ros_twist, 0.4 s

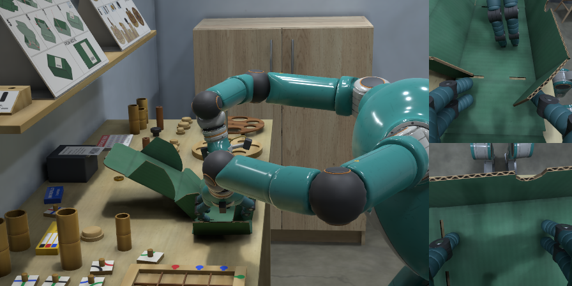R 466 -31 20, -25 3 -97, 0 100 3, 101, tips 0 -60 146, 12 58 147, -12 58 146. L 474 137 36, 2 -71 -71, -100 -3 -1, 70, tips 0 45 146, 12 -42 147, -12 -42 147. Base. Camera 368 1558 635, 8 -95 -29, -100 -8 -3

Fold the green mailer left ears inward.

right_twist: {linear: {x: 0.000, y: 0.000, z: 0.000}, angular: {x: 0.00, y: 0.00, z: 0.00}}
right_gripper: {position: 0.086}
right_thumb: {thumb_x: 0.000, thumb_y: 0.000, thumb_z: 0.000}
right_index: {index_x: 0.000, index_y: 0.000, index_z: 0.000}
right_middle: {middle_x: 0.000, middle_y: 0.000, middle_z: 0.000}
left_twist: {linear: {x: 0.016, y: -0.096, z: 0.001}, angular: {x: 0.00, y: 0.00, z: 0.00}}
left_gripper: {position: 0.068}
left_thumb: {thumb_x: 0.000, thumb_y: -0.003, thumb_z: 0.000}
left_index: {index_x: 0.000, index_y: 0.000, index_z: 0.000}
left_middle: {middle_x: 0.000, middle_y: 0.000, middle_z: 0.000}
cmd_vel: {linear: {x: 0.000, y: 0.000}, angular: {z: 0.000}}
